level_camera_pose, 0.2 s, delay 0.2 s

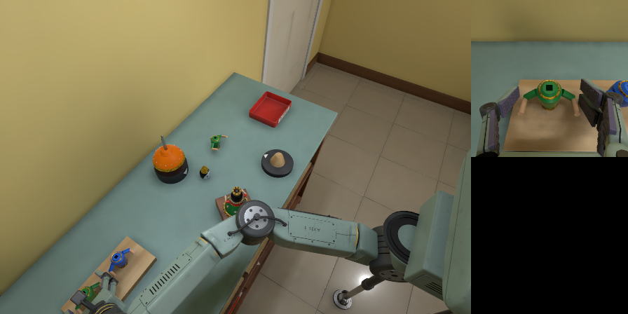R -388 805 156, -67 60 43, 54 0 84, 95. Base. Camera 865, 0 80 60, 100 0 0
R403701289433560543554500584095 B500500500

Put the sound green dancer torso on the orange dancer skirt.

R403701289433560543554500584070
